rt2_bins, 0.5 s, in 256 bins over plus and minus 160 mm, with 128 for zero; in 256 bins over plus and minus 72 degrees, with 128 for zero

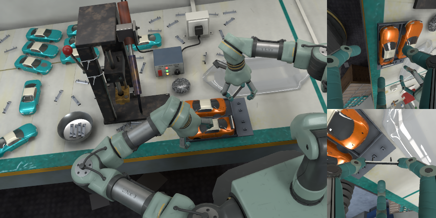R 558 -125 86, -7 -14 -99, 3 -99 14, 60, tips 0 -41 146, 35 22 146, -28 16 146. L 445 105 139, 30 -30 -91, 93 30 21, 87, tips 0 52 147, 45 -26 147, -44 -26 146. Base. Camera -247 322 1192, 61 -11 -79, -32 -94 -11

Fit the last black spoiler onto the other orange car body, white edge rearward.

0 134 151 132 141 128 48 174 128 128 128 129 127 128 128 128 128 128 128 128 128 128 128 99 128 128 128 128 128 128 128 128 128 128 128 128
